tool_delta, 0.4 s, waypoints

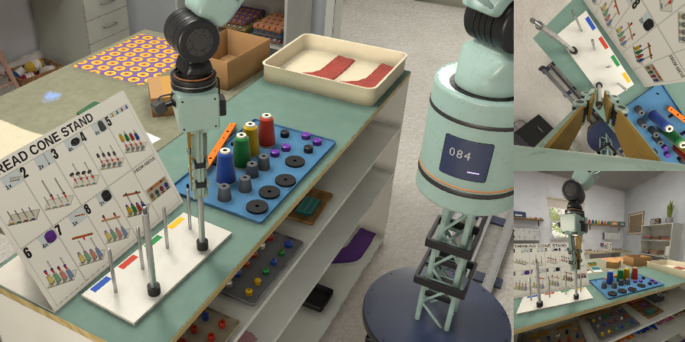R -120 740 1093, 0 100 0, -24 0 97, 22. Base. Camera 931, 0 54 84, 100 -1 0

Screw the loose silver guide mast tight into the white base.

R500500500500500500478 B500500500
